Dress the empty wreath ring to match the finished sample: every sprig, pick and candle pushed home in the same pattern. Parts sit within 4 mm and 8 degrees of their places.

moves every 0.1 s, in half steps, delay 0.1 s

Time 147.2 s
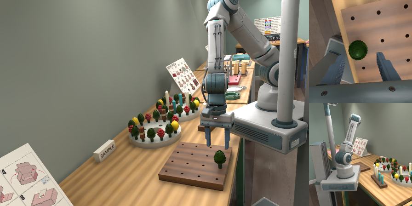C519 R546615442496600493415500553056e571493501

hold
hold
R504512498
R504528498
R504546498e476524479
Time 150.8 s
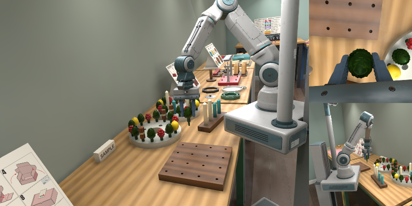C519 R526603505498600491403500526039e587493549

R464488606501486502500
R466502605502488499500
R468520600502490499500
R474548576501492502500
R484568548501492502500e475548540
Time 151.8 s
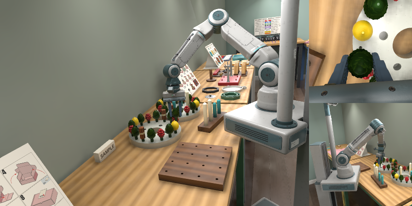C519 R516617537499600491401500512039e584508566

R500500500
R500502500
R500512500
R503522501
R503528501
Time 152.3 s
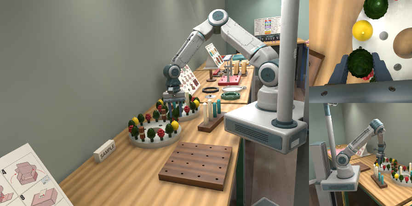C519 R516618537499600491401500512039e583509567

R502530499
R500532500
R500532500
R500530500
R500526500
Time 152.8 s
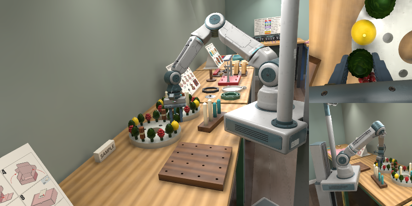C519 R516627537499600491401500512039e579513567

R500516500
hold
hold
R500506500500500500514
hold
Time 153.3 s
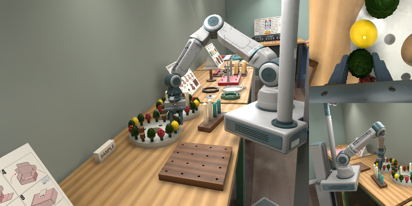C519 R516629537499600491401500512042e578514567

hold
R502498499
hold
hold
hold
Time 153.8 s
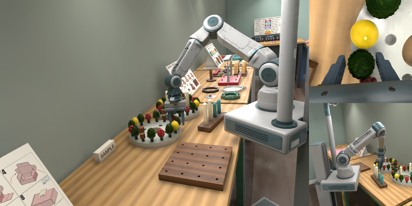C519 R516630537499600491401500512053e578514567

R500482500
R501460502500502500500
R505434504500512500500
R510416506500524500500
R522418511500534500500
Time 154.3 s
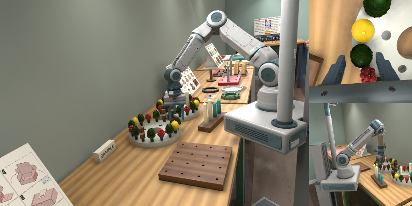C519 R517617538497600492402499521053e584506565

R535430516499538498482
R542444521499538498500e563452483
R547454526500538500500
R549464526500538500500
R551472526499538498500
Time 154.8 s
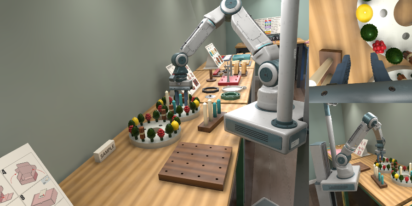C519 R528603543495600493415499553035e601492559

R551478526499538498500
R551482526500538500500
R553484525500538500500
R551484526500538500500
R551486526499538498500
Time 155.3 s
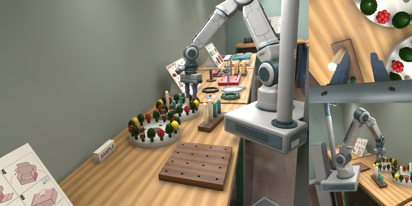C519 R542598549492600495439499579035e614483549

R551486526499538498500
R554486526500538500500
R555486528500538500500
R557488527500538500500
R559494528499538498500
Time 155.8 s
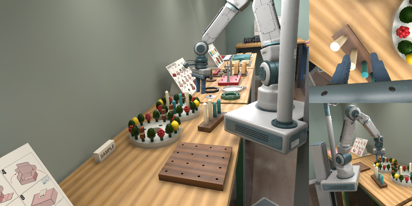C519 R556594556491600497470500595035e623477536

R563502531499538498500
R564512533500536500500
R557538529502536499500
R547560521502532499500
R526562511500522500500
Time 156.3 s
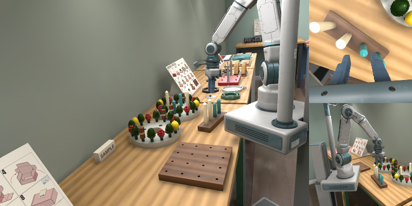C519 R571601563491600501502500600035e625476534

R508548503
R499526498500504500500
hold
hold
hold
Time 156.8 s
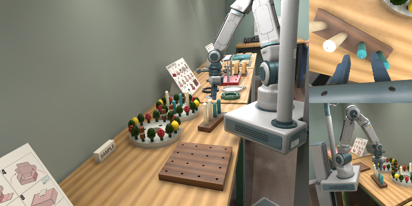C519 R572608564491600501508500600035e623478540

R500500500
R500502500
R503514501
R504530503
R504548503
R503558501499500498500
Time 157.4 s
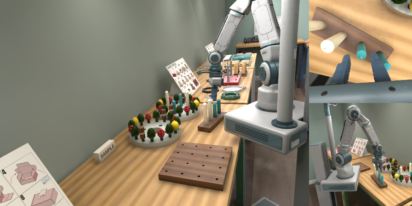C519 R573612564491600501508500600035e620481546

R502552499
R500540500
R502520499
R500506500
hold
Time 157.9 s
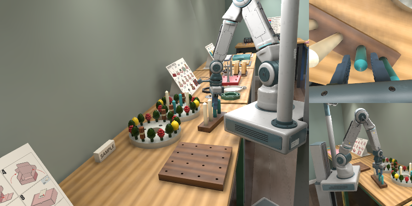C519 R573623564491600500508500600035e613485552

R500500500500500500465
hold
hold
hold
hold
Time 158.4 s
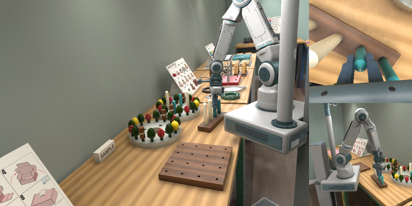C519 R573623564491600500508500600020e613485552

hold
R500480500
R498460501e539482480
R492436502500502500500e550474461
R479422499500506500500e543470444
R450426494500510500500e515478450
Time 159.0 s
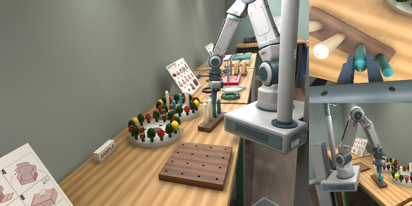C519 R571610564491600501510500600020e622480544

R421440491500514500500e485492474
R400460488500518500500e463504503
R391474488500520500500e451514518
R391480488500520500500
R391482488500522500500
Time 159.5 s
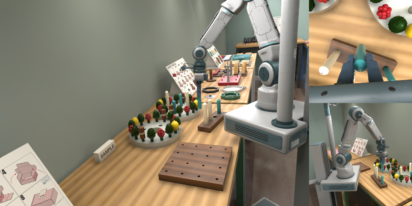C519 R546600562492600502525500597020e612481543

R393482487500524500500
R393482487501524502500
R391480488501522502500
R390480486500520500500
R390482486500520500500
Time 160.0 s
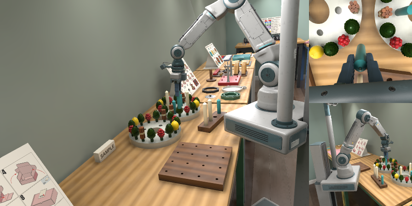C519 R517594558493600504545500589020e594488547

R393488487501518502500
R404504488501516502500
R419524490501512502500
R448536495e453540513
R479538497
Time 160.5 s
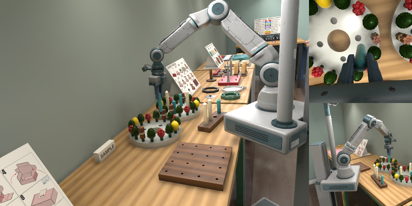C519 R494597556493600505556500583020e577500549

R498524501
R500508500498500501500
hold
hold
hold
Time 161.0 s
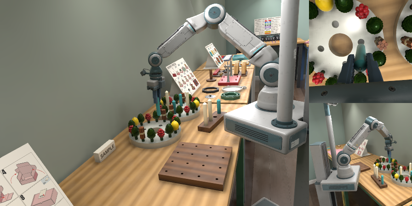C519 R494600556493600504556501583020e575501550

hold
hold
R503498501
hold
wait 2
R501510497
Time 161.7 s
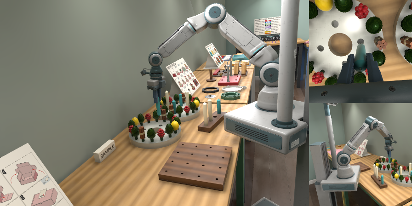C519 R494600556493600504556501583020e576501550

R501522497
R501532497
R499536498
R501540497
R501540497
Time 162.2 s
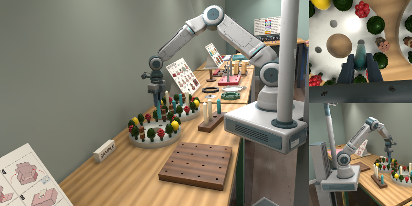C519 R494607555493600504556500583020e573504551

R500538500
R501538502
R503540501
R500538500
R502534499
